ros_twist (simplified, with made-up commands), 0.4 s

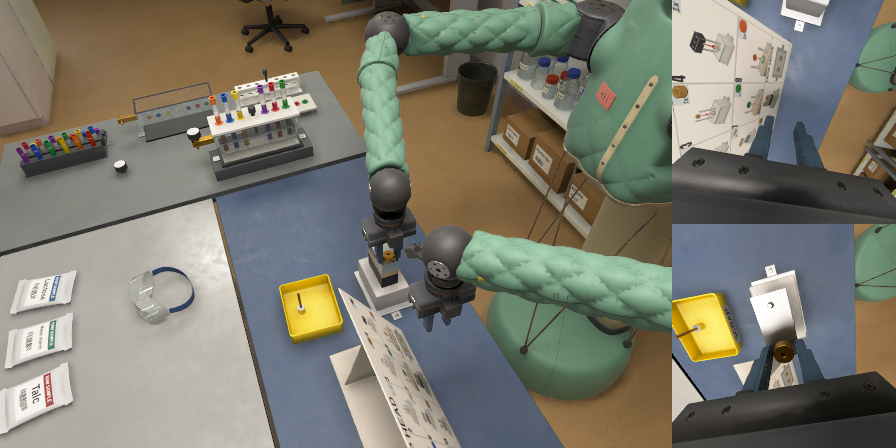R 766 115 977, 0 0 -100, -100 -5 0, 33. L 749 348 1038, 0 0 -100, -100 -7 0, 29. Camera 1017 800 1863, -13 -67 -73, -96 26 -6

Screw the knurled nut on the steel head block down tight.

right_twist: {linear: {x: -0.001, y: 0.000, z: 0.002}, angular: {x: 0.01, y: 0.00, z: 1.18}}
right_gripper: {position: 0.040}
left_twist: {linear: {x: 0.000, y: 0.000, z: -0.001}, angular: {x: 0.00, y: 0.00, z: 0.00}}
left_gripper: {position: 0.029}
